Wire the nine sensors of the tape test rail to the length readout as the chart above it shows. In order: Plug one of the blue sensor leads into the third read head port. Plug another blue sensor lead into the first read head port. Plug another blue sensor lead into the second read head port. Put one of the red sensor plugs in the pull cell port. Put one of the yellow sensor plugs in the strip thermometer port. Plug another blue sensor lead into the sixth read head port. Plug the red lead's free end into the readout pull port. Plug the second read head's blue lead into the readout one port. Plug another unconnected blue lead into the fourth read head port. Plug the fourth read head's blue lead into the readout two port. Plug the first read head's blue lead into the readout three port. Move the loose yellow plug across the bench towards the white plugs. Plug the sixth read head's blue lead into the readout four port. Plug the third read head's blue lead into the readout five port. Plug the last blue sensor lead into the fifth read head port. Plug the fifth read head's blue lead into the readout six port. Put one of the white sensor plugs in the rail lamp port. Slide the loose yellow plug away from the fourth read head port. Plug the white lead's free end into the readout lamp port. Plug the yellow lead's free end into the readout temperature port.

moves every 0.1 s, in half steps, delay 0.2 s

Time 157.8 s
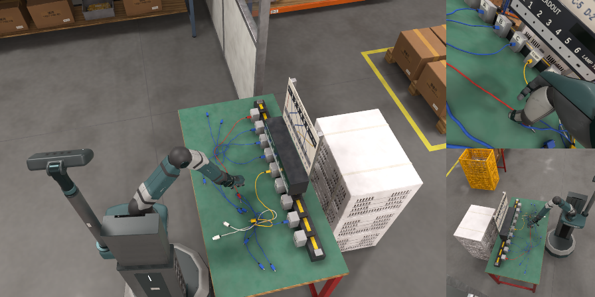C552 R507957533495600506592502538017t515525625i515569625m506544574e446827493

R499516501
R499512501500500500500
hold
R501502501
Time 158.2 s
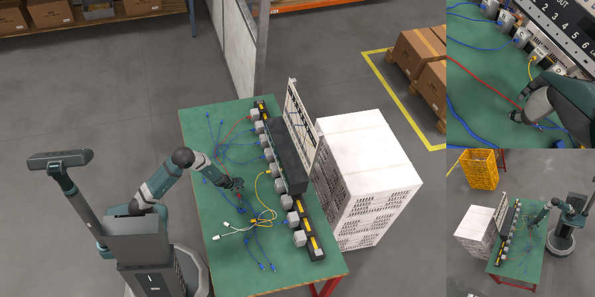C552 R507960533495600507592502538017t515525625i515569625m506544574e448830495

hold
R500500500
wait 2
Rt500507500i500496500
hold
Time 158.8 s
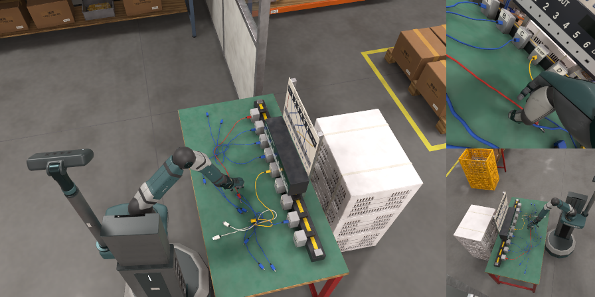C552 R507960533495600507592502538017t515525625i515569625m506544574e448830495

Ri500496500
Rt500506500i500496500
Rt500505500i500496500
Rt499505500i500495500
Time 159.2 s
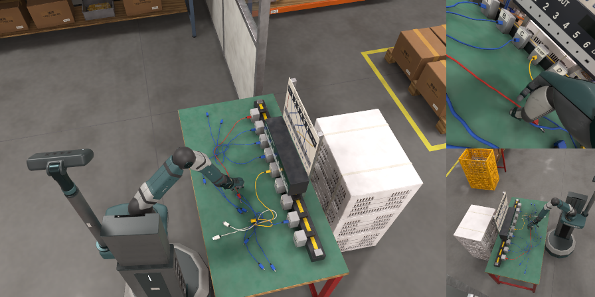C552 R507960533495600507592502538006t515533625i515564625m506544574e448830495

Rt499505499i500495500
Rt500505500i501495500
Rt500505500i500495500
Rt500504500i500495500
